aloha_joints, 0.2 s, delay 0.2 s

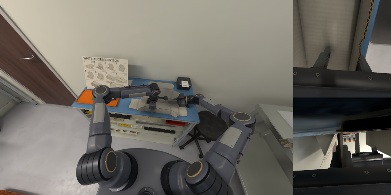R joints 39 76 43 65 10 64 67, 580 -112 42, 1 96 -27, -100 2 1, 3. L joints 16 78 65 88 -85 84 -23, 495 22 21, 1 0 -100, -100 2 -1, 51. Torso joints 543. Base. Head 8 50. Camera 49 10 702, 63 9 -77, 14 -99 0
[0.286, 1.368, 1.132, 1.542, -1.478, 1.465, -0.396, 0.46, 0.677, 1.332, 0.757, 1.136, 0.174, 1.119, 1.168, 0.02, 0.543, 0.000, 0.000, 0.000, 0.139, 0.880]

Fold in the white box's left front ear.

[0.313, 1.243, 1.244, 1.668, -1.361, 1.549, -0.224, 0.00, 0.680, 1.337, 0.754, 1.138, 0.168, 1.109, 1.157, 0.02, 0.544, 0.000, 0.000, 0.000, 0.139, 0.880]
